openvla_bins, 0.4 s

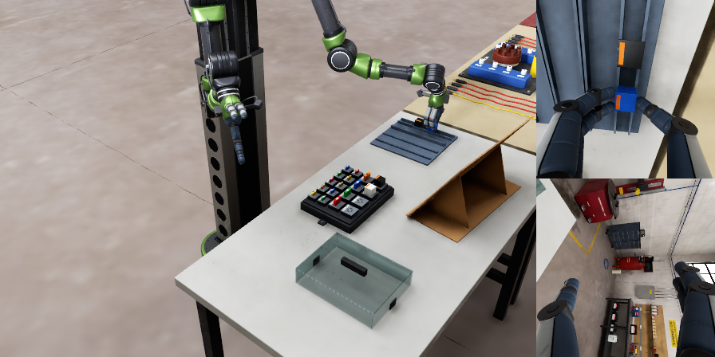R -71 -104 1361, 23 69 -69, 0 -70 -71, 126, tips 0 -75 146, 12 74 147, -12 74 147. L 657 -218 2136, 2 83 56, 66 -43 62, 25, tips 0 21 145, 12 -21 146, -12 -21 146. Base. Camera 1966, -4 -81 -58

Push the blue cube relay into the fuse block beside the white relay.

128 128 128 128 128 128 255 128 128 128 128 128 128 128 128 128 127 116 119 127 131 131 15 128 115 121 128 139 124 128 140 123 128 128 128
